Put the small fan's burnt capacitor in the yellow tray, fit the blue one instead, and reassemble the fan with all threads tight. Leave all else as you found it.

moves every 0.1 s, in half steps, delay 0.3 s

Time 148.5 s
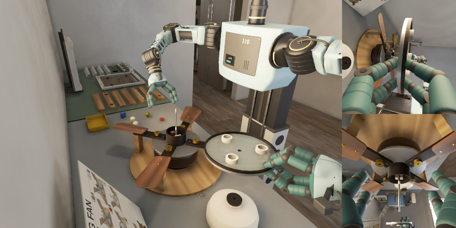C527 R489602476525581447591500542103t519441631i519560631m481559631r481441631e499540577 L556584348428523566483403515000t518510629i519495629m481494628r481510630e636534365

R549564403
R536572435
R523566464
R513550482
R507538490
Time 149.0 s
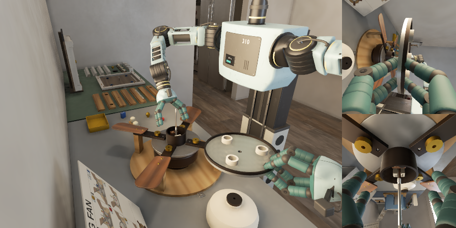C527 R500613452526581448590499543102t519441631i519559631m481559631r481441631e487542556 L556584348428523566483403515000t518510629i519495629m481494628r481510630e636534365

R505528494
R503518497
hold
hold
hold
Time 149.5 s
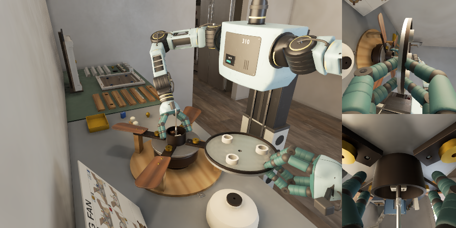C527 R502624448525581447591500543102t519441631i519559631m481559631r481441631e484548547 L556584348428523566483403515000t518510629i519495629m481494628r481510630e636534365

hold
hold
L500496504
L499496506
hold
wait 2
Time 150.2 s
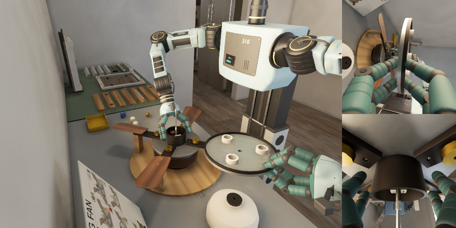C527 R502624448525581447591500542102t519441631i519559631m481559631r481441631e484548547 L556584348428523566483403515000t518510629i519495629m481494628r481510630e636534365

Rt500505500i500494500m500494500r500505500
R499498502
Rt500505500i500494500m500494500r500505500
Rt500505500i500494500m500494500r500505500
R501500503t500505500i500494500m500494500r500505500
Rt500505500i500494500m500494500r500505500
